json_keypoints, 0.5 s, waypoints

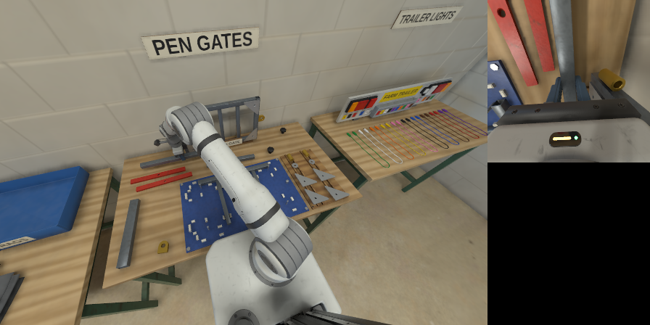R 703 268 62, 12 -1 -99, 99 -1 12, 25. Base. Camera -3 127 776, 60 -20 -78, -31 -95 0
{"arm": {"points": [688.6, 269.1, 180.9, 680.8, 268.4, 59.1, 725.3, 267.9, 64.5]}, "base": [0.0, 0.0, 0.000]}

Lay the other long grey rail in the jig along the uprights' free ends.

{"arm": {"points": [602.4, 191.9, 231.9, 603.3, 191.8, 111.5, 623.2, 191.6, 113.3]}, "base": [0.1, 0.0, 0.000]}
